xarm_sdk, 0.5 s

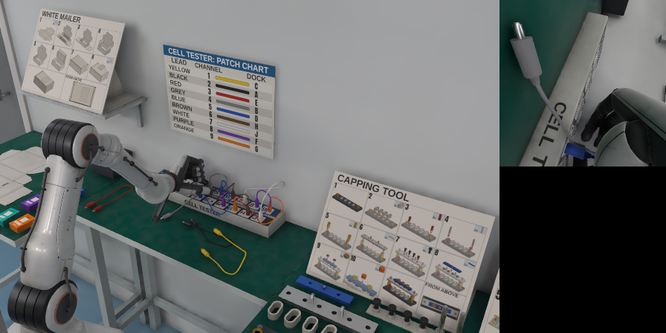R 787 -118 63, 59 -69 -41, 77 64 2, 8, tips 25 45 155, 25 87 156, 9 62 104, -14 58 90, -31 56 81. Base. Camera -620 -691 983, 83 26 -49, 29 -96 -1
arm.set_servo_cartesian([787.4, -117.7, 62.8, 177.4, 65.5, 127.7])
arm.set_gripper_position(49)
arm.move_thumb(24.8, 45.3, 154.6)
arm.move_index(25.4, 87.2, 156.3)
arm.move_middle(9.1, 61.7, 104.0)
arm.move_ring(-14.0, 58.3, 89.6)
arm.move_little(-30.9, 56.3, 81.3)
base.move(0.0, 0.0, 0.0)

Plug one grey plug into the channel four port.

arm.set_servo_cartesian([757.3, -84.8, 99.6, 179.3, 49.3, 128.2])
arm.set_gripper_position(38)
arm.move_thumb(24.5, 46.1, 154.6)
arm.move_index(25.2, 86.2, 156.4)
arm.move_middle(9.1, 61.7, 106.0)
arm.move_ring(-13.9, 57.7, 93.2)
arm.move_little(-30.1, 55.8, 84.4)
